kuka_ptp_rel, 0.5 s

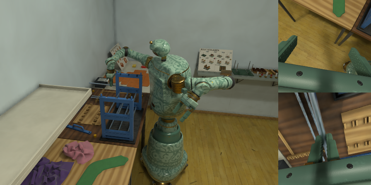R joints 119 64 -109 117 -115 102 -128, 437 -305 196, 0 0 -100, 53 85 0, 10. L joints 86 147 -63 130 140 -70 -9, 243 526 343, 63 0 -78, -18 -97 -15, 110. Torso joints 287. Base. Camera 819 1394 1004, -32 -83 -46, -94 35 2

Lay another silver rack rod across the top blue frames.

R: PTP_REL {A1 13.50, A2 -4.59, A3 3.79, A4 -5.24, A5 4.95, A6 16.33, A7 -5.26}
R: GRIP(0.0)
L: PTP_REL {A1 0.14, A2 -0.19, A3 -0.90, A4 0.38, A5 -1.04, A6 0.59, A7 0.04}
SET_torso({t1 4.6})
